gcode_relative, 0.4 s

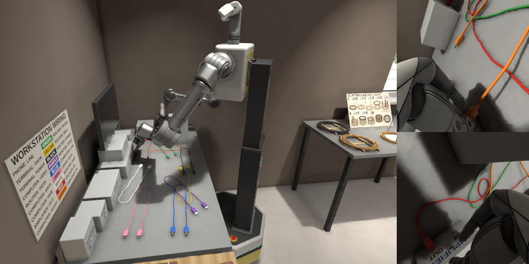R 644 -171 116, 71 -16 -68, -41 69 -59, 14, tips 15 29 134, 16 73 136, 7 47 80, -11 43 71. L 617 190 39, 45 22 -86, -43 90 0, 0, tips 17 -39 134, 18 -62 136, 7 -49 67, -11 -47 60. Base. Camera -208 1281 776, 30 -85 -42, -94 -34 1

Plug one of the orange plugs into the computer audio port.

T1 G91 G1 X0.0 Y0.0 Z0.0 A0.0 B0.0 C0.0 S14.5
T2 G91 G1 X3.7 Y2.9 Z-0.1 A1.8 B-3.4 C-0.1 S0.0
